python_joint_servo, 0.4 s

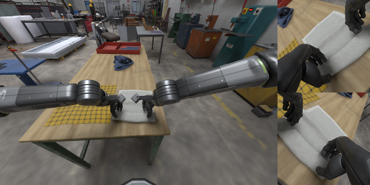R joints 133 26 -126 119 -105 48 -92, 463 -46 859, -14 6 -99, 97 22 -12, 34, tips 15 22 124, 21 71 125, 4 71 125, -13 72 121, -27 74 109. L joints 111 46 -101 122 69 -66 71, 465 108 858, -13 -7 -99, -97 23 11, 35, tips 15 -22 124, 21 -72 125, 3 -72 125, -12 -72 122, -27 -74 109. Torso joints 180. Base. Camera 167 0 1268, 74 -1 -67, -1 -100 0
right.servo_j([2.322, 0.460, -2.195, 2.075, -1.834, 0.840, -1.608])
right.gripper.move(0.034)
right.move_thumb(0.015, 0.022, 0.124)
right.move_index(0.021, 0.071, 0.125)
right.move_middle(0.004, 0.071, 0.125)
right.move_ring(-0.013, 0.072, 0.121)
right.move_little(-0.027, 0.074, 0.109)
left.servo_j([1.934, 0.806, -1.758, 2.134, 1.197, -1.155, 1.235])
left.gripper.move(0.035)
left.move_thumb(0.015, -0.022, 0.124)
left.move_index(0.021, -0.072, 0.125)
left.move_middle(0.003, -0.072, 0.125)
left.move_ring(-0.012, -0.072, 0.122)
left.move_little(-0.027, -0.074, 0.109)
torso.move(0.180)
base.move(0.000, 0.000, 0.000)

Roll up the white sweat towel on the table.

right.servo_j([2.293, 0.462, -2.188, 2.294, -2.268, 1.023, -1.240])
right.gripper.move(0.035)
right.move_middle(0.004, 0.072, 0.125)
left.servo_j([1.893, 0.853, -1.790, 2.365, 0.823, -1.227, 1.471])
left.move_index(0.021, -0.072, 0.126)
left.move_little(-0.028, -0.073, 0.109)
